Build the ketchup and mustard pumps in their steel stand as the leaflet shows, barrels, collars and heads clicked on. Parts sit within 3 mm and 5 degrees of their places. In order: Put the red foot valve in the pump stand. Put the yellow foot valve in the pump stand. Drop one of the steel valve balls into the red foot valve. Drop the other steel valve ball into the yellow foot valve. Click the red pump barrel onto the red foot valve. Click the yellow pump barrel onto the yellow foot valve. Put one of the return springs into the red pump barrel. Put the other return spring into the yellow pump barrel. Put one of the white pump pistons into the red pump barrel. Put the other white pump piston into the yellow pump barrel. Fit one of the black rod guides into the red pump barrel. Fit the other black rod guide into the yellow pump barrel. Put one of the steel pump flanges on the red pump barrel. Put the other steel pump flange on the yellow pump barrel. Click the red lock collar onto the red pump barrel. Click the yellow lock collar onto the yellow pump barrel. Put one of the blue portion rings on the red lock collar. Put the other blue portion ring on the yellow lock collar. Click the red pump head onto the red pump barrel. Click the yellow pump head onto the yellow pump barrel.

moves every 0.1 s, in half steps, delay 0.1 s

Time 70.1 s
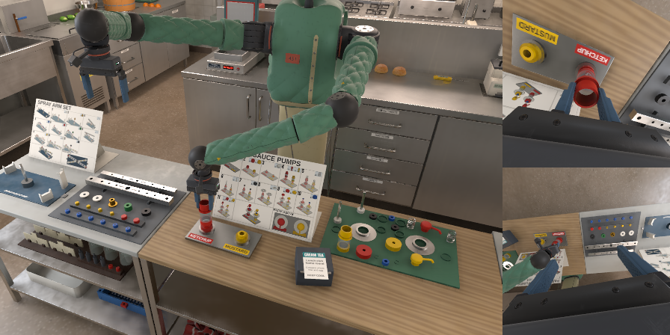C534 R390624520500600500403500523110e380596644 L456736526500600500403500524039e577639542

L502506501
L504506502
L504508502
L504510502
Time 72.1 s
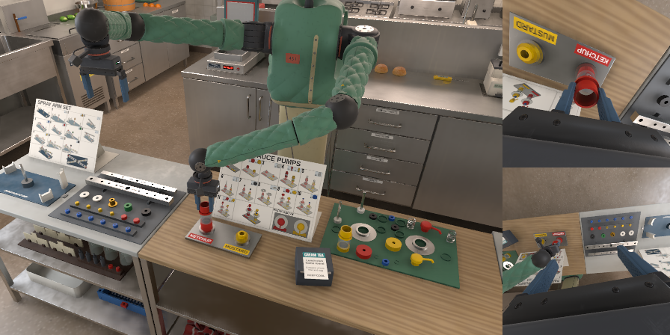C534 R390624520500600500403500523110e380596644 L456738526500600500403500524039e577641542

L504504502500500500513
hold
hold
hold
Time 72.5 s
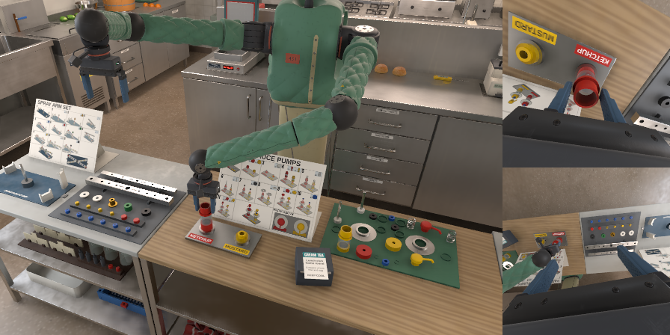C534 R390624520500600500403500523110e380596644 L457739526500600500403500524052e577642542

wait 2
L504480502e487498506
L506458502e493484501
L520434497e509472493
L540426497500500500504e531468487
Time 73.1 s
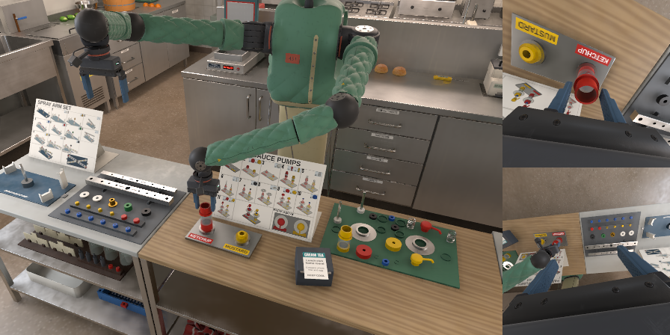C534 R390624520500600500403500523110e380596644 L457736526500600500403500524052e577639541

L569438489e553472481
L592456486e574482478
L611480482e586490479
L613494483e587496483
